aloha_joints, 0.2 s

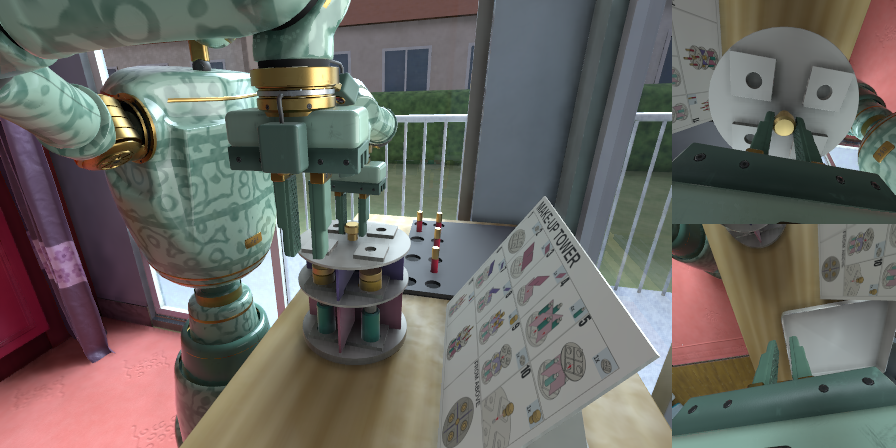R joints 129 48 -115 81 -107 114 -111, 532 -338 330, -1 0 -100, 97 23 -1, 17. L joints 89 2 -75 87 128 -131 -134, 443 -51 222, -1 0 -100, -99 -10 1, 27. Torso joints 323. Base. Camera 704 -593 469, -45 82 -37, 88 47 -4
[1.554, 0.034, -1.312, 1.513, 2.236, -2.282, -2.343, 0.25, 2.252, 0.834, -2.003, 1.415, -1.867, 1.989, -1.946, 0.15, 0.323, 0.000, 0.000, 0.000]

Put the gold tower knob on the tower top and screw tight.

[1.552, 0.033, -1.313, 1.514, 2.234, -2.281, -2.342, 0.35, 2.252, 0.834, -2.003, 1.414, -1.867, 1.989, -1.946, 0.15, 0.322, 0.000, 0.000, 0.000]
